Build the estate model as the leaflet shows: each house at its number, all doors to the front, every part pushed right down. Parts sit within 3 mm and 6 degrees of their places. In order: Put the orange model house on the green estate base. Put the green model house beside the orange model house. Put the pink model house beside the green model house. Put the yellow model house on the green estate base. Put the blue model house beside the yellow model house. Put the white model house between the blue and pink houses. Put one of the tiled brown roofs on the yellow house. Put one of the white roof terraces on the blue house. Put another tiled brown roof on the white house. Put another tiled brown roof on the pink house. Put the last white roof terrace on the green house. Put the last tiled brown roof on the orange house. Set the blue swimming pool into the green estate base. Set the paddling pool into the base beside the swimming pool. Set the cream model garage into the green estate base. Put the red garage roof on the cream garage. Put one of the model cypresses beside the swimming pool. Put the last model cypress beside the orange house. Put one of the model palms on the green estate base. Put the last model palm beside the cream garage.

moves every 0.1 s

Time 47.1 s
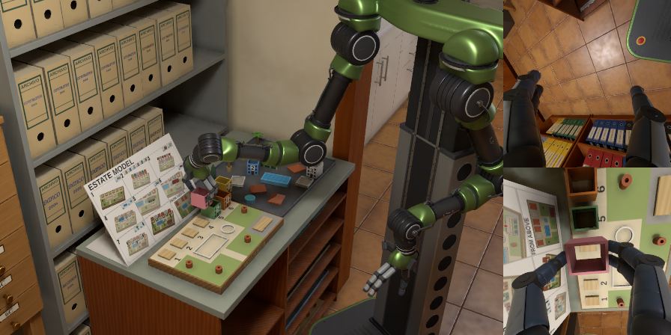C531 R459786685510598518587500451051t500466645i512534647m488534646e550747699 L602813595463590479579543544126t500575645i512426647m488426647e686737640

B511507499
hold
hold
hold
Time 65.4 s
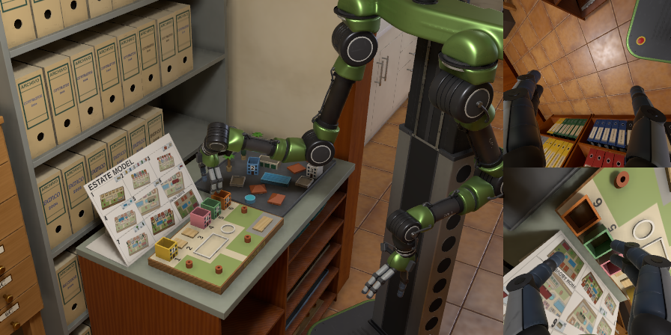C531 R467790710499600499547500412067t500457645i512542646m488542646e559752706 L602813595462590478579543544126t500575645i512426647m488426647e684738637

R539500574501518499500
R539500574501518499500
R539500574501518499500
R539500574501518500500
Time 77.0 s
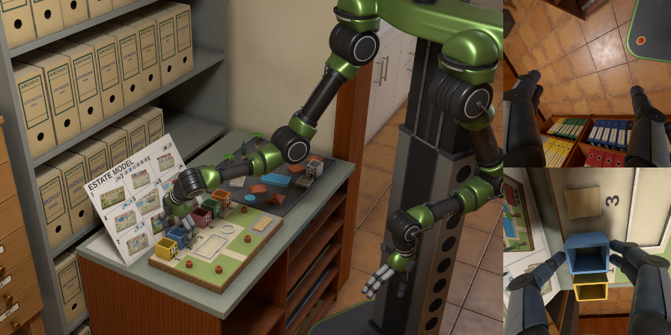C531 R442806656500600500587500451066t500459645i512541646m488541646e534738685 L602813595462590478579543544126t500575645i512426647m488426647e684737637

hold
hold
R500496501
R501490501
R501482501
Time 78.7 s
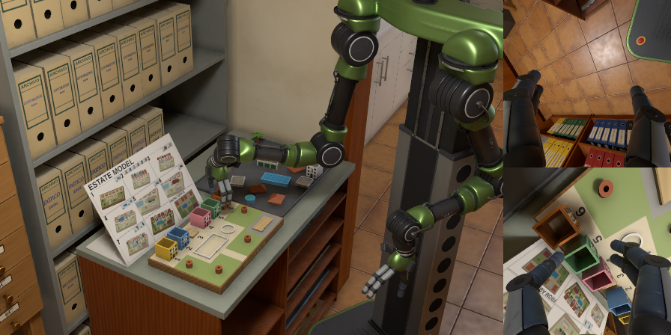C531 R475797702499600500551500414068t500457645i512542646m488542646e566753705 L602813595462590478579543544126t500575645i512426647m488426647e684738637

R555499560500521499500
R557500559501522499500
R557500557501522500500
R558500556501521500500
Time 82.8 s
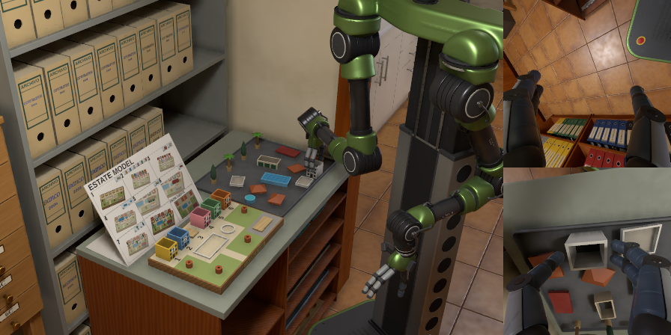C531 R566812778500600500448500415068t500457645i512542646m488542646e593751685 L602813595462590478579543544126t500575645i512426647m488426647e684738637

hold
hold
hold
Rt500505500i500496500m500496500
Rt500512500i500488500m500488500
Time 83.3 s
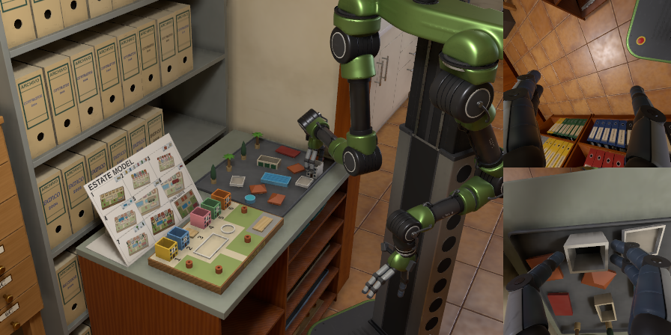C531 R566812778500600500448500415067t500457645i512541646m488541646e593751685 L602813595462590478579543544126t500575645i512426647m488426647e684738637

Rt500504500i500497500m500497500
Rt500502500i500498500m500498500
Rt500502500i500499500m500499500
Rt500508499i500494499m500494499
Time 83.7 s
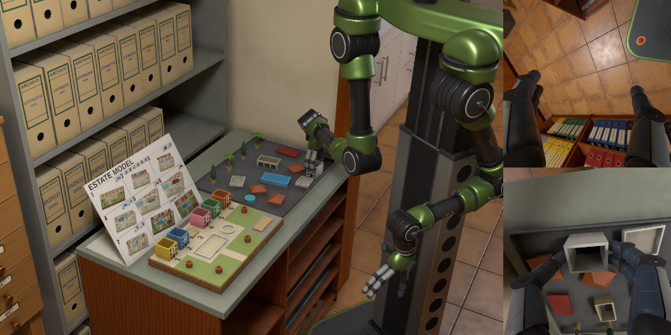C531 R566812778500600500448500415055t500464645i512536647m488536646e593751685 L602813595462590478579543544126t500575645i512426647m488426647e684738637

Rt500513498i500490499m500490499
Rt500513497i500489498m500489498
Ri500489498m500489498
Rt500513497i500489498m500489498
Rt500512498
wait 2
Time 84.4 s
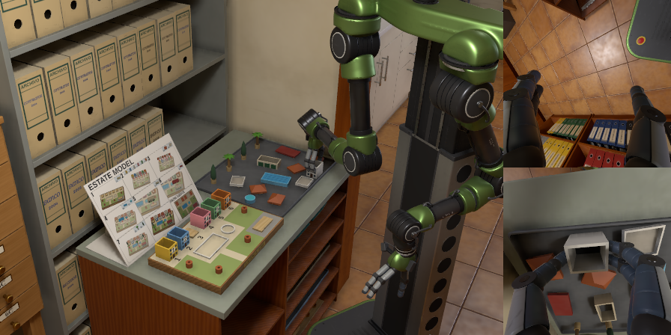C531 R566812778500600500448500415051t500466645i512534646m488534646e593751685 L602813595462590478579543544126t500575645i512426647m488426647e684738637

R500495500
R499488499
R494472497500498500500
R487457493500496500500
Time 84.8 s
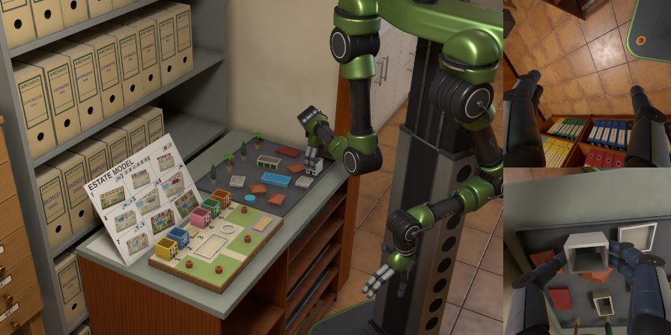C531 R565807778500600500449500414051t500466645i512534646m488534646e593751685 L602813595462590478579543544126t500575645i512426647m488426647e684738637

R470447484500490500500
R454445473500485500500
R441456465500480500500
R435471460500478500500
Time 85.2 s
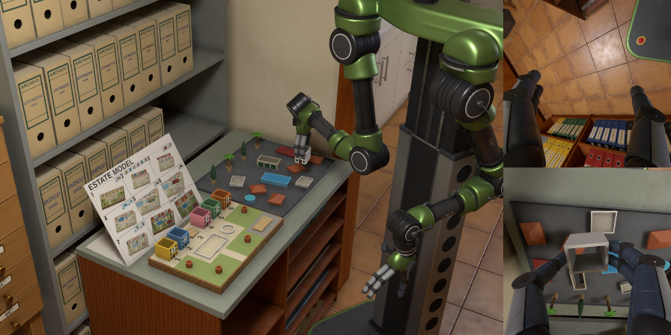C531 R550790769500600501465501406051t500466645i512534646m488534646e599750688 L602813595462590478579543544126t500575645i512426647m488426647e684738637

R433485457499477500500
R432494455499477501500
R434498454499477501500
R435500453499477501500
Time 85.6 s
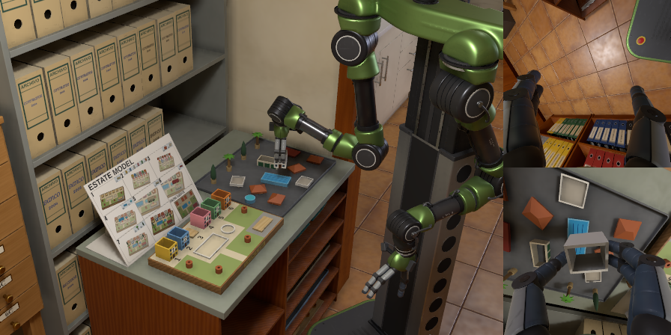C531 R527787753500600501491501400051t500466645i512534646m488534646e602752698 L602813595462590478579543544126t500575645i512426647m488426647e684738637

R436500451499477500500
R437501450499477500500
R438500448499477501500
R439500447499477501500
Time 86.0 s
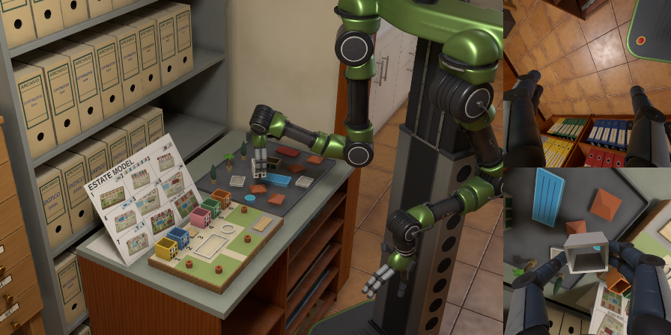C531 R506787736501600501518501402051t500466645i512534646m488534646e593754707 L602813595462590478579543544126t500575645i512426647m488426647e684738637

R441500446499476501500
R442500445499476501500
R443500444499477501500
R444500442499477500500
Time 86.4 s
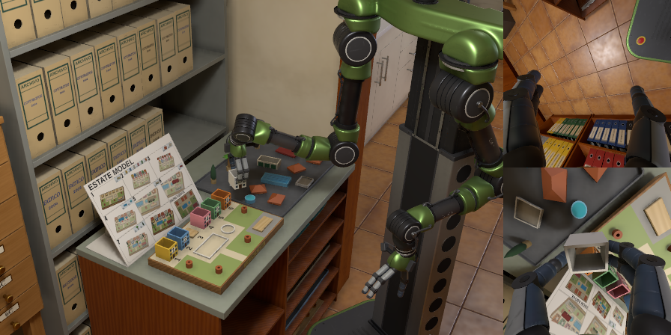C531 R487788718500600501544501410051t500466645i512534646m488534646e580754709 L602813595462590478579543544126t500575645i512426647m488426647e684738637

R445500441499477500500
R447500440499476501500
R448499439499477501500
R449499438499477501500
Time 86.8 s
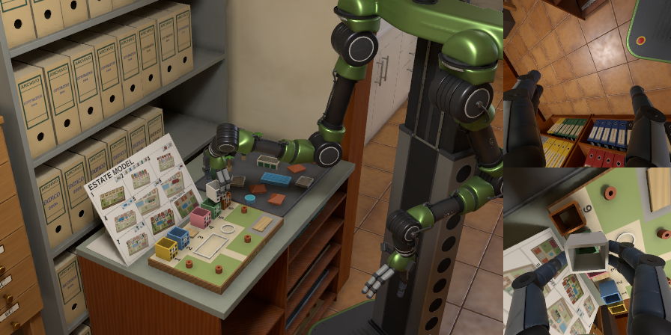C531 R469788697500600501566501425051t500466645i512534646m488534646e564753705 L602813595462590478579543544126t500575645i512426647m488426647e684738637

R450499436499477501500
R453500437499477501500
R459504443499479501500
R467511453499483501500
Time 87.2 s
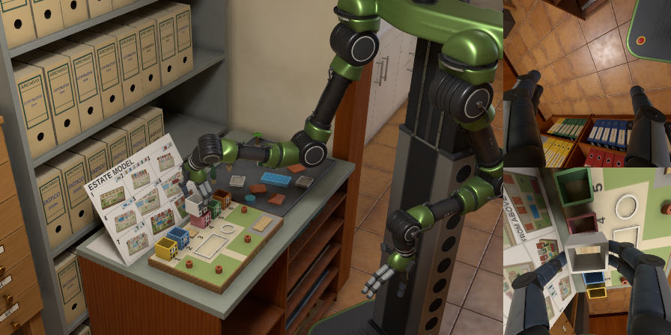C531 R454789676500600501583500444051t500466645i512534646m488534646e550748697 L602813595462590478579543544126t500575645i512426647m488426647e684738637

R479524469499489501500
R490534484
R497534495
R500526499
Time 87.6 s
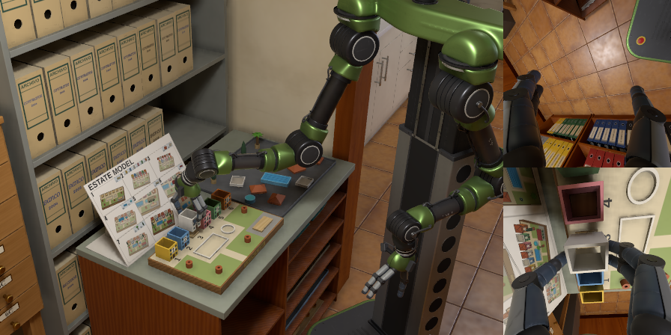C531 R450799670500600500587500450051t500466645i512534646m488534646e545746694 L602813595462590478579543544126t500575645i512426647m488426647e684737637

R500516500
R500509500500500500500
R500504500
R500502500
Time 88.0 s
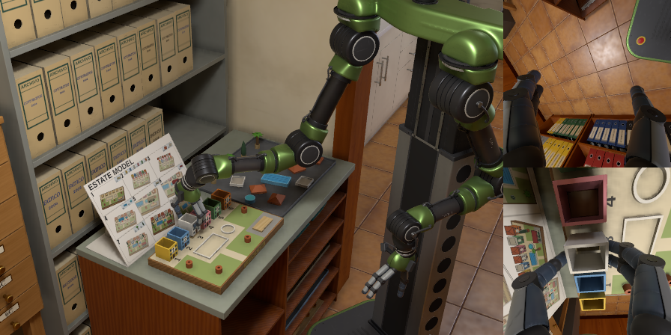C531 R450802670500600500587500450051t500466645i512534646m488534646e545746694 L602813595462590478579543544126t500575645i512426647m488426647e684737637

hold
hold
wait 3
R502499501
hold
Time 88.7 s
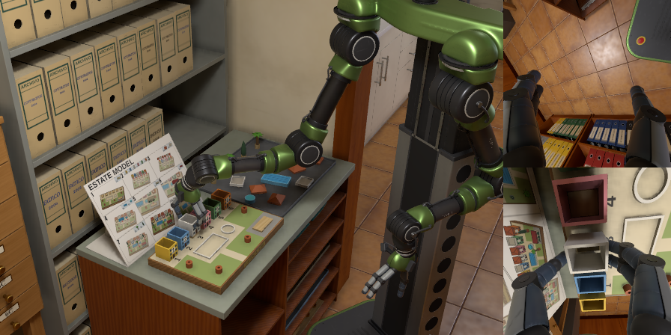C531 R450803670500600500587500450051t500466645i512534646m488534646e545746694 L602813595462590478579543544126t500575645i512426647m488426647e684737637

hold
hold
R501498500
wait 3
R500500500
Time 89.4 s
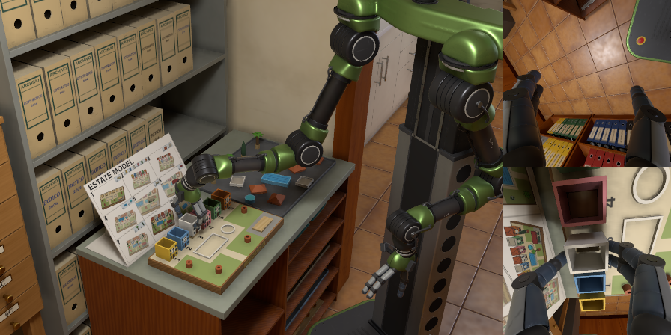C531 R450802670500600500587500450051t500466645i512534646m488534646e546746694 L602813595462590478579543544126t500575645i512426647m488426647e684737637

R500501500499500500500
R500503500
R500504501
R500505501
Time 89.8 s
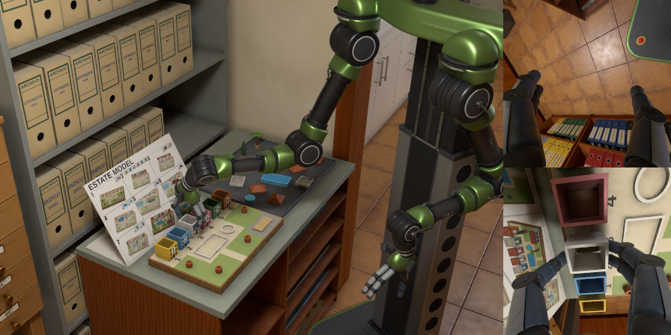C531 R450804670500600499587500450051t500466645i512534646m488534646e545746694 L602813595462590478579543544126t500575645i512426647m488426647e684737637

R501506500
R501506500
R501506500
R501506500
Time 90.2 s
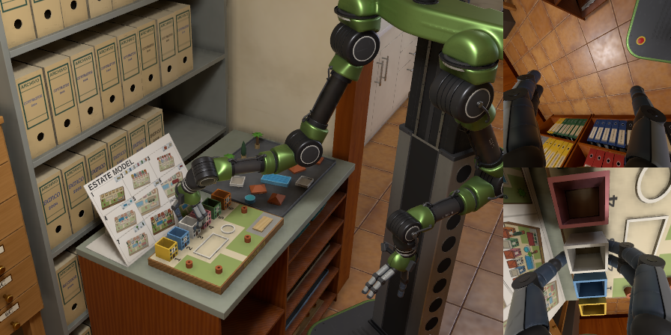C531 R450806670500600499587500450051t500466645i512534646m488534646e545746694 L602813595462590478579543544126t500575645i512426647m488426647e684737637

R500504500
R500501500500500500500
hold
hold
R500500500
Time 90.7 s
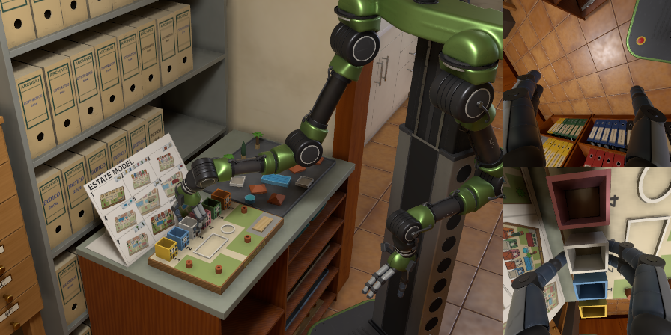C531 R450806670500600500587500450051t500466645i512534646m488534646e545746694 L602813595462590478579543544126t500575645i512426647m488426647e684738637

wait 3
Rt500511498i500491499m500491499
Rt500505500i500496500m500496500
Rt500499500i500501500m500501500
Rt500498500i500502500m500502500
R501500500t500497500i500503500m500503500
Rt500496500i500504500m500504500
Rt500494500i500505500m500505500
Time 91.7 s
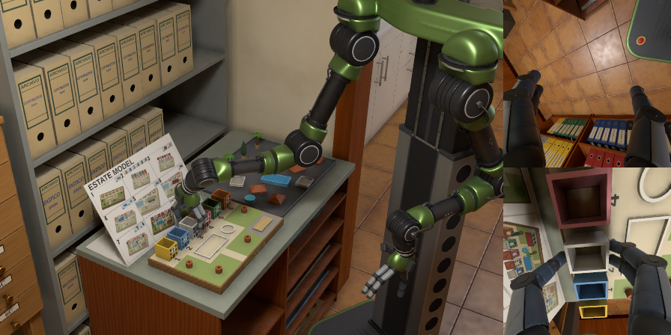C531 R450806670500600500587500450058t500463645i512538646m488538646e545746694 L602813595462590478579543544126t500575645i512426647m488426647e684738637

Rt500494500
hold
hold
Ri500501500
R500495500
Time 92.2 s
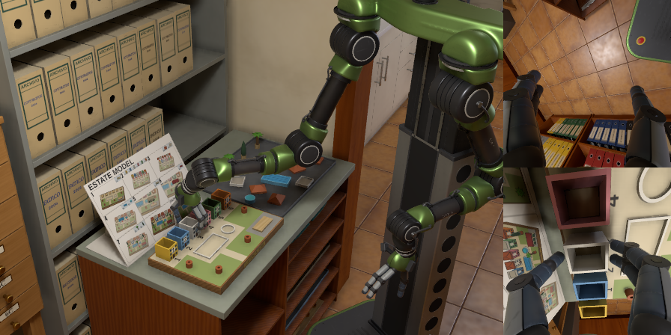C531 R450806670500600500587500450067t500457645i512541646m488541646e545746694 L602813595462590478579543544126t500575645i512426647m488426647e684737637

R501489501
R504479504500502500500
R509472510500505500500t500498500i500502500m500503500
R520474522500511500500
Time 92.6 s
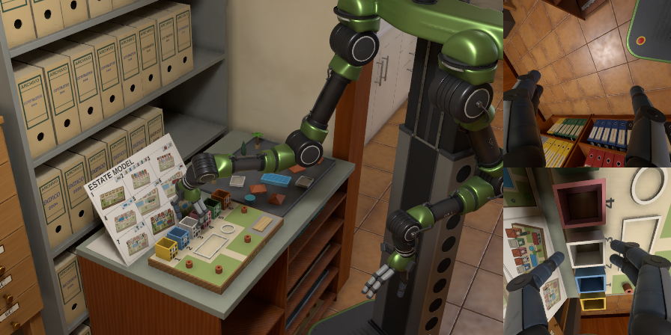C531 R451800671500600499586500449068t500457645i512542646m488542646e546746695 L602813595462590478579543544126t500575645i512426647m488426647e684737637

R533483537500519500500i500502500
R544492549500525499500
R550497556500529499500
R552499558500530499500
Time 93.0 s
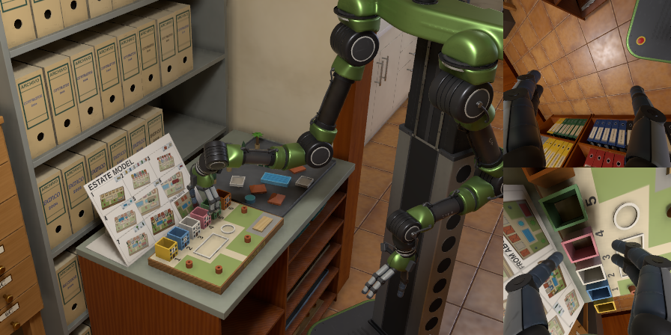C531 R463796686500600499570499429071t500455645i512543646m488544646e557751701 L602813595462590478579543544126t500575645i512426647m488426647e684737637

R553500559501531500500
R553500559501531500500
R553500560501531499500
R553500560501531499500
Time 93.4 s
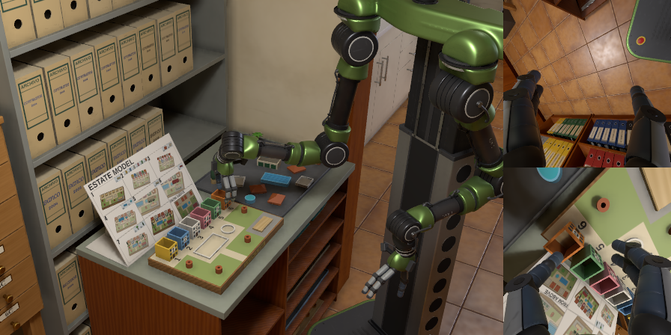C531 R480796706499600499540499408071t500455645i512544646m488544646e572754707 L602813595462590478579543544126t500575645i512426647m488426647e684738637

R553500559501531499500
R553500559501531499500
R553500559500531499500
R553500559501531499500
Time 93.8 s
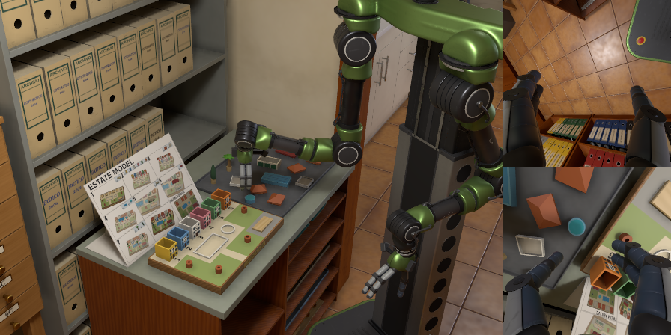C531 R498796726499600499505499400071t500455645i512544646m488544646e584754709 L602813595462590478579543544126t500575645i512426647m488426647e684738637

R553500559501532499500
R552500559501532499500
R552500560501531499500
R553501560501531499500
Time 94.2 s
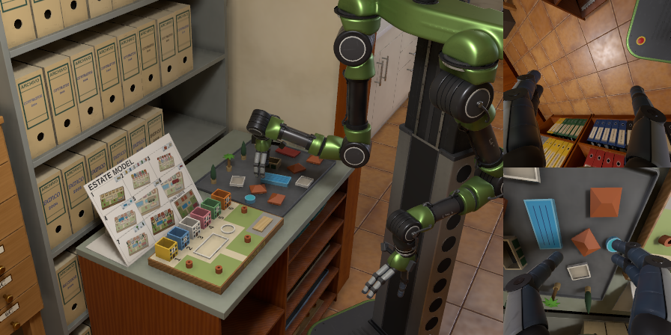C531 R515796746499600499468499405071t500455645i512544646m488544646e591754706 L602813595462590478579543544126t500575645i512426647m488426647e684738637

R553501560501531499500
R553501559501531499500
R553500559501531499500
R551500558501530499500
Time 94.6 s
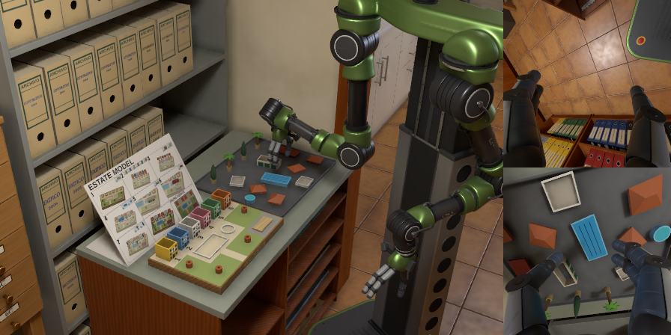C531 R533796767499600499437498423071t500455645i512544646m488544646e590754702 L602813595462590478579543544126t500575645i512426647m488426647e684738637

R549500556501529499500
R539505544501523499500
R527511530501516499500
R515524516
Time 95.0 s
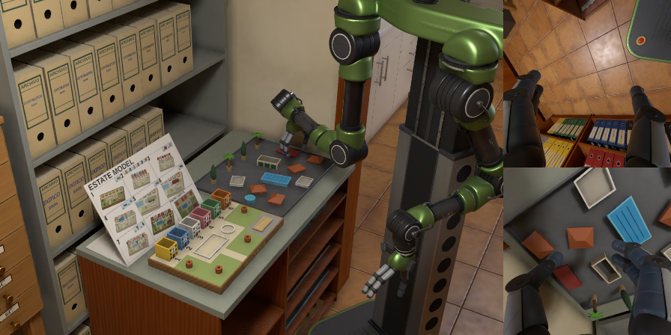C531 R546798783499600499417498444071t500455645i512544646m488544646e584754705 L602813595462590478579543544126t500575645i512426647m488426647e684738637

R507535508501504499500
R502536502
R500528500
R500516500
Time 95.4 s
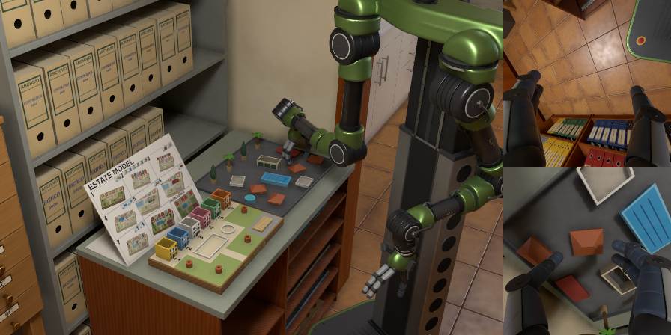C531 R548809784500600499416500446071t500455645i512544646m488544646e584754706 L602813595462590478579543544126t500575645i512426647m488426647e684738637

hold
hold
hold
R500500500
R500502500
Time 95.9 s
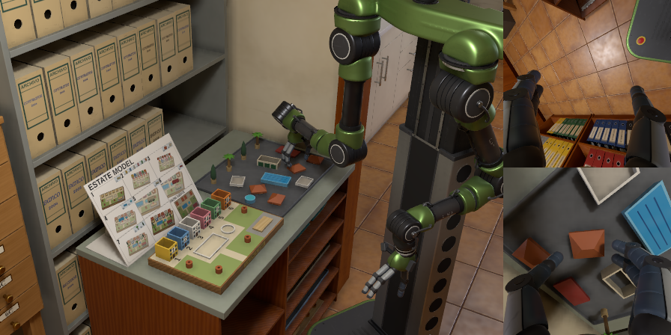C531 R548810785500600500416500446071t500455645i512544646m488544646e584754706 L602813595462590478579543544126t500575645i512426647m488426647e684738637

R500511500
R500520499
R500524499
R500521499
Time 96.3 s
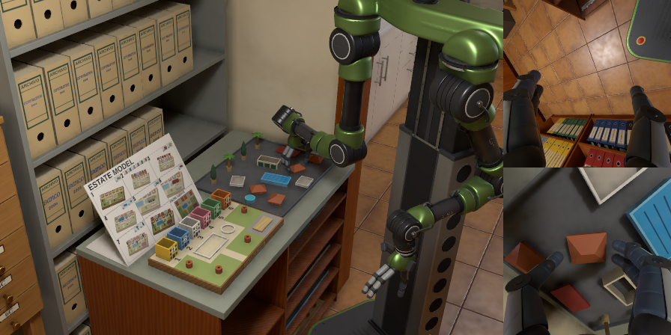C531 R548816785500600500416500446071t500455645i512544646m488544646e584754706 L602813595462590478579543544126t500575645i512426647m488426647e684738637

R500513500
hold
hold
hold
Rt500505500i500496500m500496500
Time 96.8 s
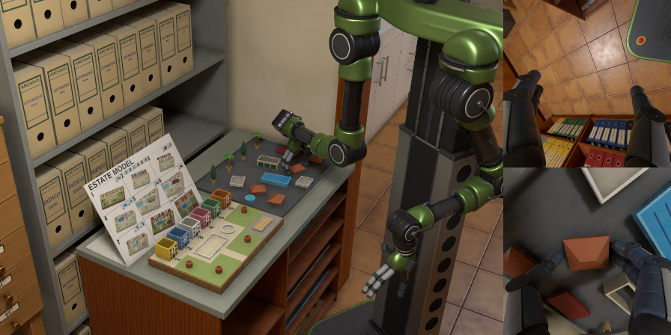C531 R548819785500600500416500446071t500455645i512544646m488544646e584754706 L602813595462590478579543544126t500575645i512426647m488426647e684738637

Rt500511500i500488500m500488500
Rt500504500i500497500m500497500
Rt500502500i500498500m500498500
Rt500502500i500499500m500499500
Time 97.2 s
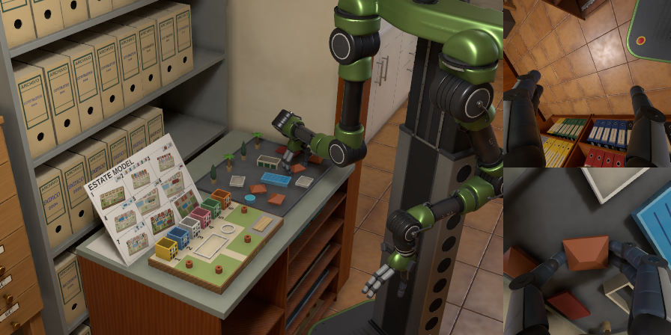C531 R548819785500600500416500446059t500462645i512538647m488538646e584754706 L602813595462590478579543544126t500575645i512426647m488426647e684738637

Rt500507500i500494500m500494500
Rt500512499i500491499m500491499
Rt500513498i500490499m500490499
Rt500513498i500489499m500489499
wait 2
Ri500489498
R500499499
R499495499500499500500
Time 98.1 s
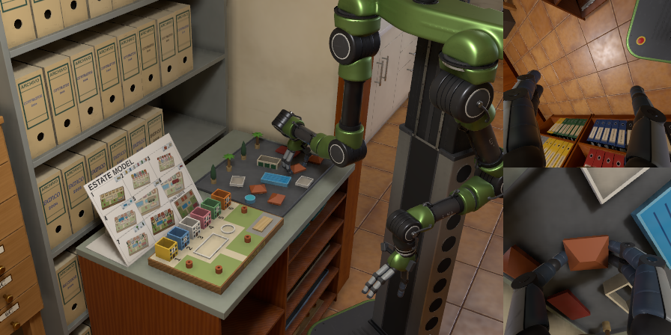C531 R548819785500600500416500446055t500464645i512536647m488536647e584754706 L602813595462590478579543544126t500575645i512426647m488426647e684738637

R497488496500498500500
R489472487501494500500
R480457475501489500500
R468447460500483500500
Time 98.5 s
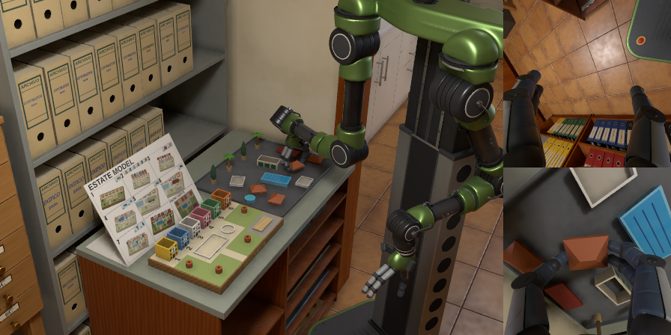C531 R545811781500600501419500441055t500464645i512536647m488536647e586754704 L602813595462590478579543544126t500575645i512426647m488426647e684738637

R459446448500479500500
R454456442499476500500
R452471439499475500500
R451485439499475500500
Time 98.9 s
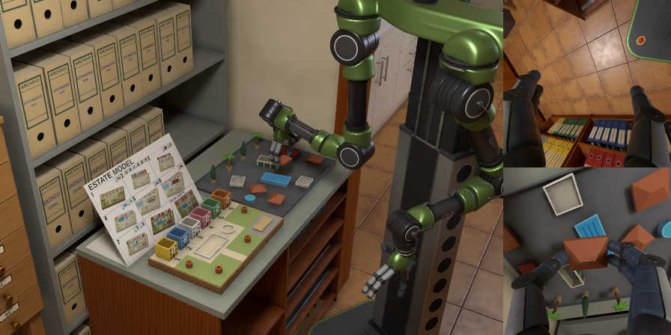C531 R530796763500600501437501422055t500464645i512536647m488536647e591754703 L602813595462590478579543544126t500575645i512426647m488426647e684738637

R451494439499475500500
R451498439499475500500
R450500439499474500500
R450500439499474501500
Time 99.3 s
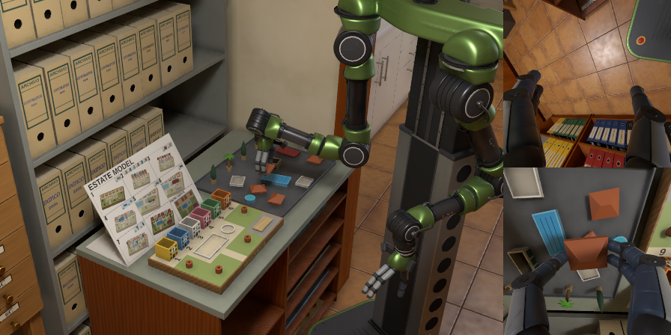C531 R514794742501600502462502407055t500464645i512536647m488536647e590754707 L602813595462590478579543544126t500575645i512426647m488426647e684738637

R450500438499474501500
R450500438498475501500
R450500438498475500500
R451500439499475500500
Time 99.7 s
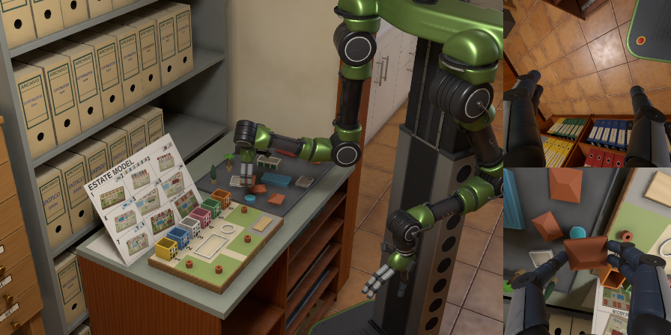C531 R499794724500600501488501401055t500464645i512536647m488536647e580754709 L602813595462590478579543544126t500575645i512426647m488426647e684738637

R451500439499474500500
R450500439499474501500
R450500438499474501500
R450500439499475501500
